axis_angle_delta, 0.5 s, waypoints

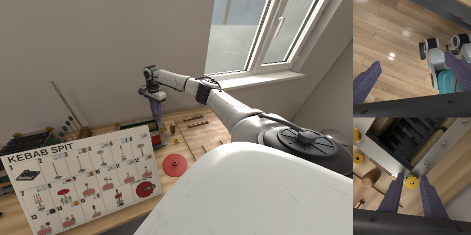R 575 -450 127, 0 0 -100, 100 -1 0, 33. L 247 280 365, 0 0 -100, 0 -100 0, 128. Base. Head -52 38. Camera 123 -68 560, 49 -62 -61, -79 -61 0

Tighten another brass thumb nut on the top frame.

right position: 0.1 -0.2 -0.2; rotation: -0.01 0.00 1.00 28.1; gripper: 0.0
left position: 0.0 -0.1 0.0
base: 0.0 0.0 0.0
